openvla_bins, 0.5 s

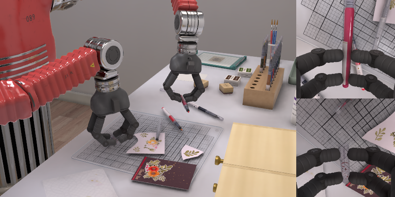R -84 111 995, 9 92 38, 90 -24 36, 7, tips 18 -13 130, 18 10 130, -18 11 130, -18 -11 130. L 105 9 1178, -5 96 26, -100 -4 -7, 7, tips 18 13 130, 18 -10 130, -18 -10 130, -18 12 130. Camera 1304, -1 -92 -40

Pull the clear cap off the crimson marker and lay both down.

124 163 143 130 124 141 0 128 128 128 128 128 128 128 128 128 128 128 128 152 169 153 155 148 124 0 128 129 128 128 127 129 128 128 129 128 128 128
